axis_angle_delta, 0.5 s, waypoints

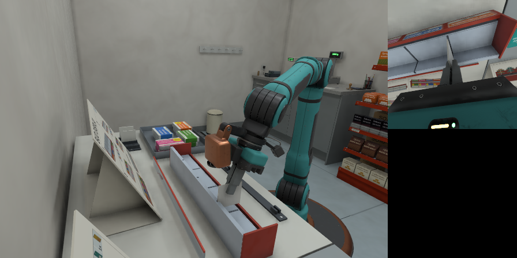R 707 65 115, 33 -13 -93, 36 93 0, 2. Base. Camera 1144 365 455, -67 -67 -33, -72 70 3

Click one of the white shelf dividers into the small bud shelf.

position: 0.1 -0.1 -3.0; rotation: 0.30 0.22 0.93 0.5; gripper: 0.0
base: 0.0 0.1 0.0
